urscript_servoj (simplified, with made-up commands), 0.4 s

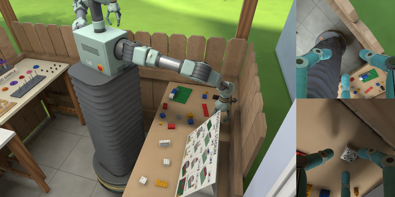R joints 70 78 -114 67 -89 57 -60, 332 -655 52, 0 0 -100, -88 -48 0, 52, tips 0 -34 146, 30 17 147, -29 17 147. L joints 110 54 -76 116 -123 145 20, 384 268 480, 0 1 -100, 99 17 0, 59, tips 0 38 147, 33 -19 147, -33 -19 147. Torso joints 485. Base. Camera -661 -921 1014, 58 51 -64, 63 -78 -5
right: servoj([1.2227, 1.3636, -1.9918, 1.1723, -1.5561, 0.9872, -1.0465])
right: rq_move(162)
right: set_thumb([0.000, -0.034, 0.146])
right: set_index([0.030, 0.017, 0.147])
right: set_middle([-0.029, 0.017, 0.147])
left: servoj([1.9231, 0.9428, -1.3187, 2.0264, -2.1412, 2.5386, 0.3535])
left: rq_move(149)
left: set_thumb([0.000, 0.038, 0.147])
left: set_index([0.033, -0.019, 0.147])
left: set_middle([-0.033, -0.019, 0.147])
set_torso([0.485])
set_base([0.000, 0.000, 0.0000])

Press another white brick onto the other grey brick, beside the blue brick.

right: servoj([1.1187, 1.3009, -1.9772, 1.0837, -1.4526, 0.9082, -1.0841])
right: rq_move(225)
right: set_thumb([0.000, -0.021, 0.145])
right: set_index([0.017, 0.010, 0.144])
right: set_middle([-0.016, 0.009, 0.145])
left: servoj([1.9231, 0.9419, -1.3184, 2.0266, -2.1412, 2.5389, 0.3544])
left: rq_move(148)
set_base([0.000, 0.000, 0.0002])
